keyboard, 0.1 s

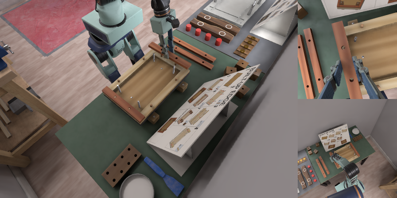R 66 576 580, 18 97 -17, -66 -1 -76, 31. Base. Camera 706, -4 87 49, 100 5 0

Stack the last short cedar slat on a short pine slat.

> f2 x31
